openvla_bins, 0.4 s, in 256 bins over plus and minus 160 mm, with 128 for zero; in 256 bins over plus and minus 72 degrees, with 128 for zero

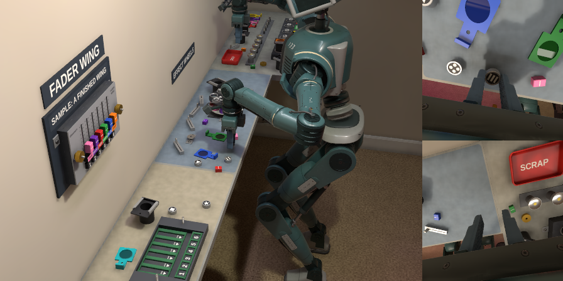R 122 -450 2375, 1 85 52, 23 -51 83, 32. L 69 8 1869, 0 85 53, 24 -51 82, 24. Base. Camera 1885, 0 -85 -53

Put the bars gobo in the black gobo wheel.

128 128 128 128 128 128 75 130 67 114 128 128 128 33 128 128 128
